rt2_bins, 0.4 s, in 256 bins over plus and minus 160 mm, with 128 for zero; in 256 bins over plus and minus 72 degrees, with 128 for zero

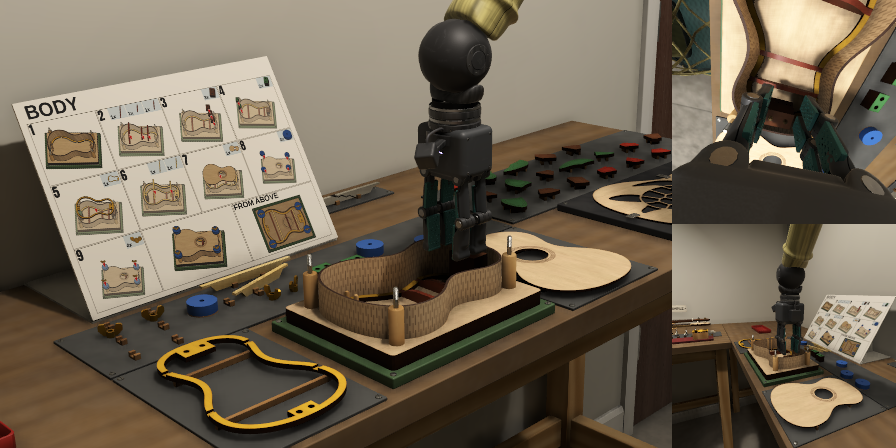R 557 -171 972, 0 0 -100, 97 -26 0, 38. Base. Camera -67 938 1437, 56 -76 -33, -82 -58 -4

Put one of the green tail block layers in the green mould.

0 162 138 142 128 128 87 170 128 128 128
